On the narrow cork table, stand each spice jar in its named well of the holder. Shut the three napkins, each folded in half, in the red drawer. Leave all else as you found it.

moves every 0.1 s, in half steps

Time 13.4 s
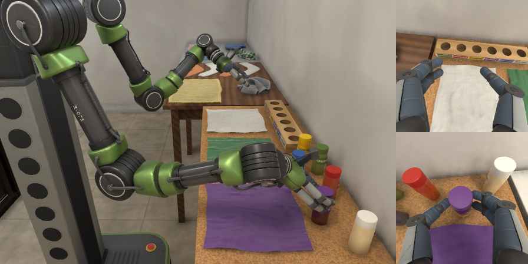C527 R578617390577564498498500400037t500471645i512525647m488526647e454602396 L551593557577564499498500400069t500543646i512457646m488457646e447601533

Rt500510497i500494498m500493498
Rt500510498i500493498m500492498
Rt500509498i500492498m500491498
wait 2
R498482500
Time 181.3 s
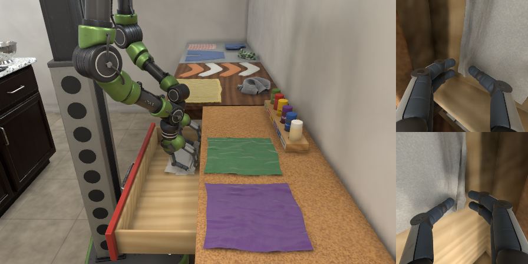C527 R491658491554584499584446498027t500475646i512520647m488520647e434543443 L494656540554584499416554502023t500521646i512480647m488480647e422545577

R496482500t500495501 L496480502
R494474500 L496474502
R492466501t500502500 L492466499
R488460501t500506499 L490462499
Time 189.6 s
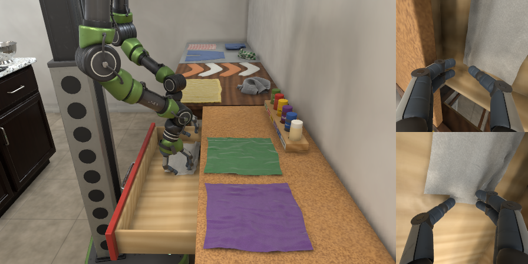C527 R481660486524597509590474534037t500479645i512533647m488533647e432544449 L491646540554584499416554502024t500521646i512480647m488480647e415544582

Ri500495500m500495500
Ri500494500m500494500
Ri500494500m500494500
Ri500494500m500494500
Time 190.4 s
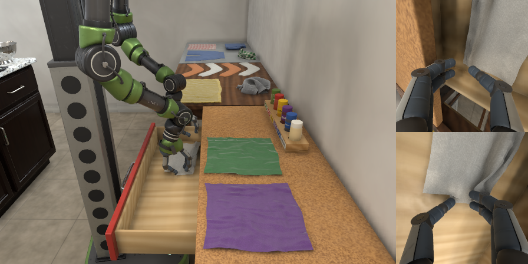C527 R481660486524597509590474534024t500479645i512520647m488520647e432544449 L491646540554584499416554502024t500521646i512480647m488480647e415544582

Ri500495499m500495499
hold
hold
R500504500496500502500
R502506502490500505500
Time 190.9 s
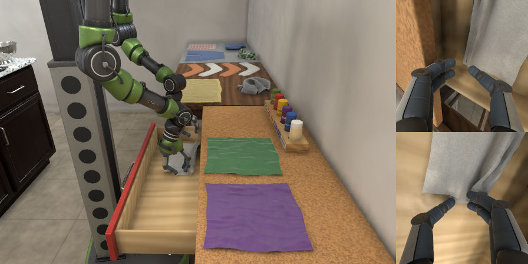C527 R481660486524597509590475534021t500479645i512517647m488517646e433544449 L491646540554584499416554502024t500521646i512480647m488480647e415544582

R502506502485502509500
R504506502483502509500
R502506502483502511500
R502506502483502509500
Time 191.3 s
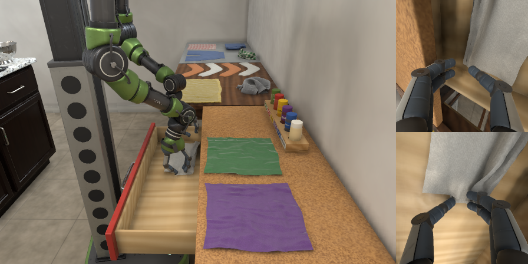C527 R481660486519598500592482535020t500479645i512517647m488517646e437545451 L491646540554584499416554502024t500521646i512480647m488480647e415544582

hold
hold
hold
hold
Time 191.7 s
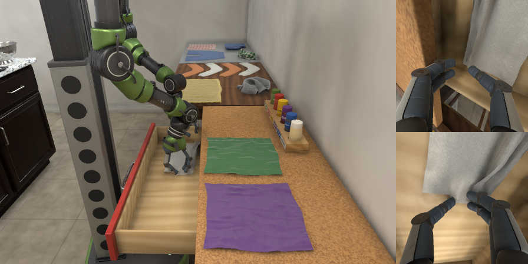C527 R481660487516599495593487535020t500479645i512517647m488517646e440545454 L491646540554584499416554502024t500521646i512480647m488480647e415544582

R500504498500500500500i500504500m500504500
hold
Ri500505500m500505500
Ri500505500m500505500
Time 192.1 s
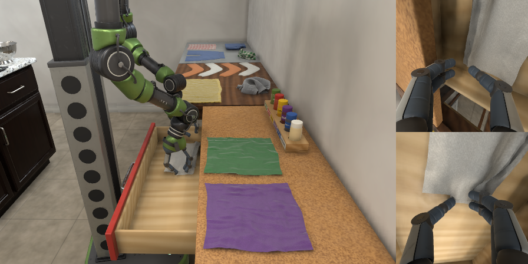C527 R481660487516599495593487535025t500479645i512521647m488521646e440545454 L491646540554584499416554502024t500521646i512480647m488480647e415544582

Ri500505500m500505500
Ri500505500m500506500
Ri500506500m500506500
Ri500506500m500506500
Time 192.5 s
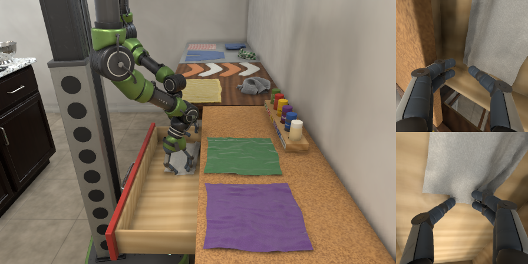C527 R481660487516599495593487535031t500479645i512527647m488527647e440545454 L491646540554584499416554502024t500521646i512480647m488480647e415544582

Ri500506500m500506500
Ri500506500m500506500
Ri500505500m500505500
hold
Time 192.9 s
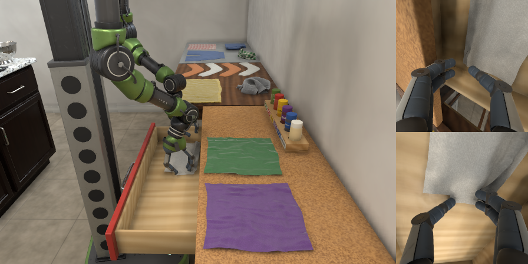C527 R481660487516599495593487535037t500479645i512533647m488534647e440545454 L491646540554584499416554502024t500521646i512480647m488480647e415544582

hold
hold
R500504498498508502500
R502504496498518506500
R502506494497526510500
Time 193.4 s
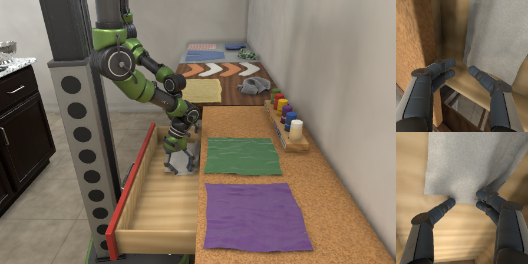C527 R482660486514599494595489531038t500479645i512534647m488534647e441545454 L491646540554584499416554502024t500521646i512480647m488480647e415544582

R502506494497526510500
R502504496497520508500
hold
hold
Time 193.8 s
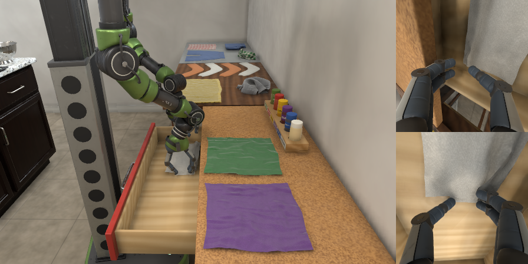C527 R482661486508599492598494521038t500479645i512534647m488534647e443546457 L491646540554584499416554502024t500521646i512480647m488480647e415544582

hold
Ri500508500m500508500
hold
Ri500508500m500508500
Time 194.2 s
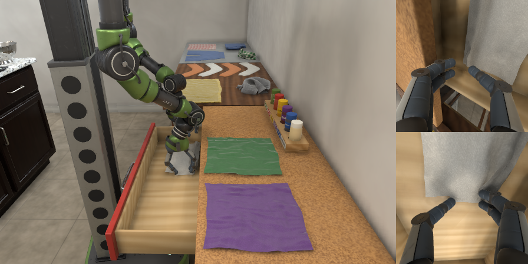C527 R482661486508599492598494521044t500479645i512540647m488540647e443546457 L491646540554584499416554502024t500521646i512480647m488480647e415544582

Ri500508500m500508500
Ri500508500m500508500
Ri500508500m500508500
Ri500507500m500507500
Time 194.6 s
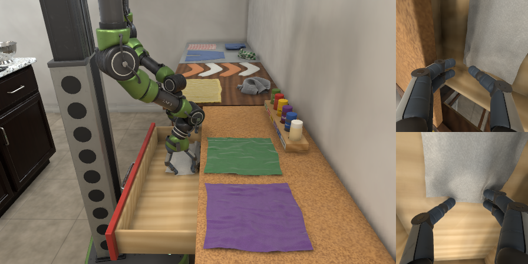C527 R482661486508599492598494521053t500479645i512548647m488549647e443546457 L491646540554584499416554502024t500521646i512480647m488480647e415544582

Ri500505500
hold
hold
hold
R498504498500508500500
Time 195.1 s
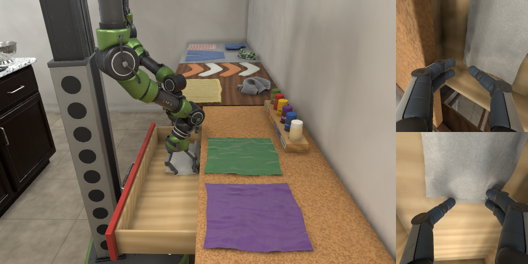C527 R482661486508599491598494520056t500479645i512552647m488552647e443546457 L491646540554584499416554502024t500521646i512480647m488480647e415544582

R500504496500514500500
R500504496500514500500
hold
hold
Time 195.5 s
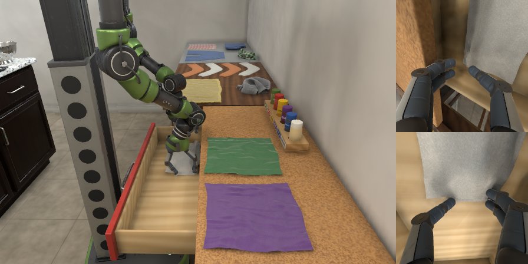C527 R482661485507599491599494514056t500479645i512552647m488552647e443546457 L491646540554584499416554502024t500521646i512480647m488480647e415544582

hold
Ri500505500m500505500
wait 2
Ri500504500m500504500
hold
Ri500503500m500503500
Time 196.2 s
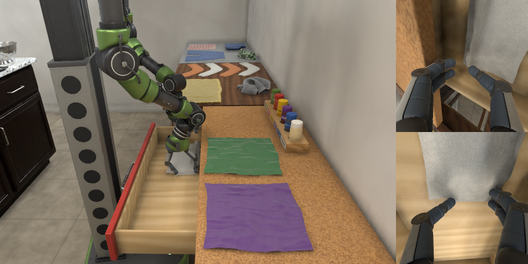C527 R482661485507599491599494514063t500479645i512559647m488559647e443546457 L491646540554584499416554502024t500521646i512480647m488480647e415544582

Ri500503500m500503500
Ri500503500m500503500
Ri500503500m500503500
Ri500503500m500503500
Ri500503500m500503500
Ri500503500m500503500
Ri500503500m500503500
Ri500503500m500503500
Ri500503500m500503500
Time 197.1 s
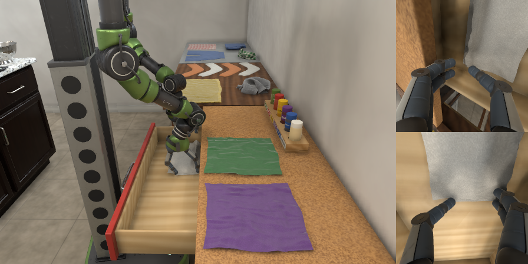C527 R482661485507599491599494514070t500479645i512566647m488566647e443546457 L491646540554584499416554502024t500521646i512480647m488480647e415544582

R500504498498504500500i500503500m500503500
R500504498498508502500i500503500
hold
hold
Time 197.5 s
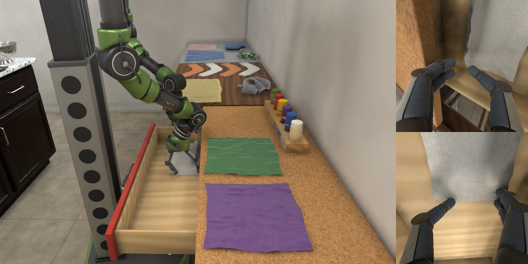C527 R482661485505599490599496511073t500479645i512569647m488569647e444546458 L491646540554584499416554502024t500521646i512480647m488480647e415544582

hold
Ri500504499m500503499
hold
Ri500504499
Ri500504499m500502500
Rm500502500
Ri500503499m500502500
Ri500503499m500503499
Ri500503499m500503499
Ri500503499m500503499
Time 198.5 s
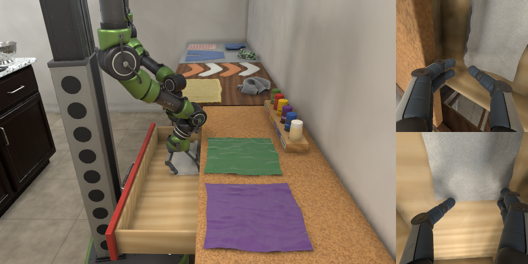C527 R482661485505599490599496511081t500479645i512578645m488576645e444546458 L491646540554584499416554502024t500521646i512480647m488480647e415544582

hold
Rm500502499
Rm500502500
hold
Rm500502500
R498502498
R498498498
R498492498
R498488498
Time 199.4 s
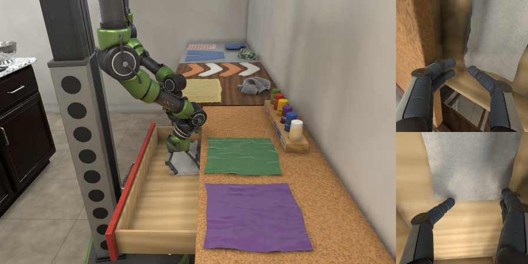C527 R482661485505599490599496511084t500478646i512579645m488579645e444546458 L491646540554584499416554502024t500521646i512480647m488480647e415544582

R498482500
R500480500i500501500
R494480500
R486482499
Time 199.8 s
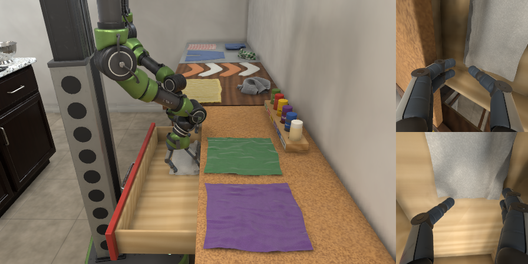C527 R482658485506599490599495511085t500477646i512580644m488579645e442546456 L491646540554584499416554502024t500521646i512480647m488480647e415544582

R484486501
R488492501
hold
hold
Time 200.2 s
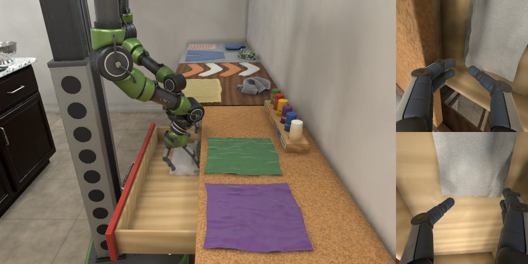C527 R480656485506599490599495511085t500477646i512580644m488579645e440545454 L491646540554584499416554502024t500521646i512480647m488480647e415544582

hold
R484492497504504494500t500485499i500490502m500490502 L492492501
R468482495507508489500t500484499i500482502m500483502 L484482501
R458464495512508479500 L472470500
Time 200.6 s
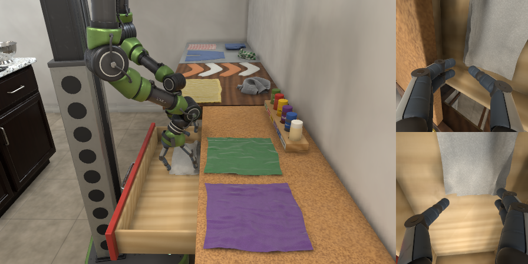C527 R478655485509599492599492508085t500465646i512567647m488567647e437545452 L490644540554584499416554502024t500521646i512480647m488480647e414543583

R460444495512506473500i500488500m500488500 L468460499
R472424496515502469500i500489500m500489500 L468450501
R486410497512498471500i500488500m500489500 L476440500500498500500
R496402500510496471500i500488500m500489500 L484432501500496500500
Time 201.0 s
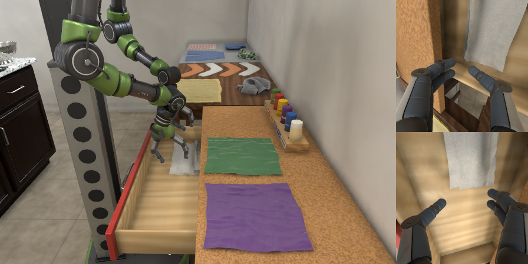C527 R474643484524597498597476506075t500461645i512553647m488554647e424540439 L485636540554584499416554502024t500521646i512480647m488480647e410542587

R504398502508492473500i500488500m500489500 L494428500500492502500
R506398502506492474500i500488500m500489500 L502426500500488504500
R510398501506490478500i500495500m500489500 L504426500500484504500
R520404502505488482500t500503500i500499500m500499500 L506424498500482506500
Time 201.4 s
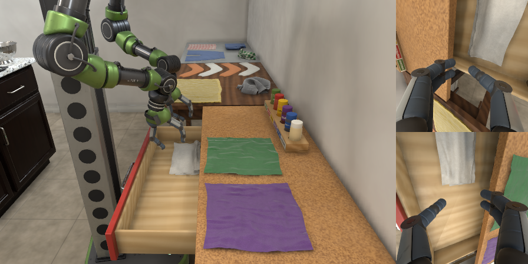C527 R475627485537593503592463509064t500461645i512542647m488541647e418534428 L485625540553585502415553496024t500521646i512480647m488480647e407540590

R536410505505488484500t500500501i500497500m500498500 L510426499498480506500
R558424507505488488500t500502500i500498500m500498500 L524432498498478506500
R575438510503488492500t500505499i500494499m500494499 L538440499500478506500
R588454509500488494500t500500499i500499500m500499500 L554450498500480506500
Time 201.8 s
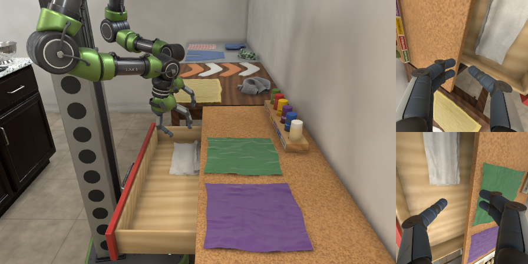C527 R486614486542590509589457515056t500465645i512538646m488538646e413534432 L490613540549587508414549485024t500521646i512480647m488480647e408541587

R596464510500490496500t500498500i500498500m500498500 L562460499500484506500
R598470508500490496500 L570468498500486504500
R602474508500492498500 L572476498500488502500
R602478506500492498500 L572480498500490502500
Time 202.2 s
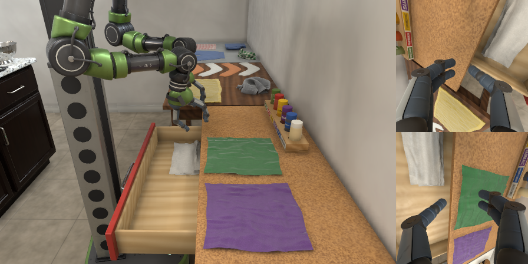C527 R500610488543590511588456519059t500462645i512538646m488538647e416538442 L500609540546588511415548479024t500521646i512480647m488480647e413543581

R602482508500494498500t500499500 L572484498500492502500
R600484508500494498500 L574486498500492502500
R600486508498494498500 L574488498500492502500
R602488508498494498500 L574490498
